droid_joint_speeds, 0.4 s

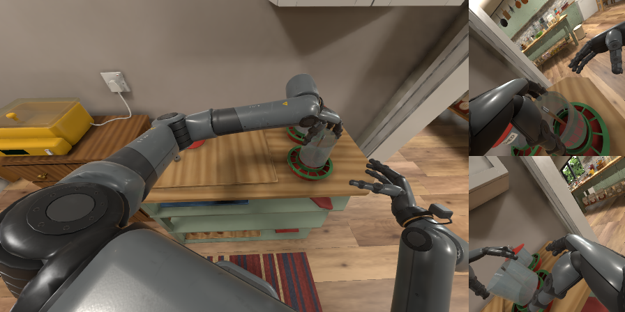R joints -12 13 4 130 45 -45 54, 548 -219 897, 46 85 -26, 88 -48 0, 96, tips 17 -13 122, 29 106 123, 6 107 125, -18 107 121. L joints 64 35 -54 98 59 -59 20, 623 -72 927, 9 -10 -99, -62 77 -14, 96, tips 17 12 122, 29 -104 124, 6 -104 125, -17 -99 121. Torso joints 556. Base. Head 25 49. Camera 121 32 1312, 59 27 -76, 42 -91 0

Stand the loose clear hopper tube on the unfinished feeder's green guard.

[0.00, 0.00, 0.00, 0.00, 0.00, 0.00, 0.00, 0.00, 0.000, 0.000, 0.000, 0.000, 0.000, 0.000, 0.000, 0.000, 0.000, 0.000, 0.000, 0.000, -0.05, 0.04, 0.00, 0.06, -0.03, 0.02, 0.01, 0.13, 0.000, 0.000, 0.000, 0.000, 0.000, 0.000, 0.000, 0.000, 0.000, 0.000, 0.000, 0.000, 0.000, 0.000, 0.000, 0.000, 0.00, 0.00]
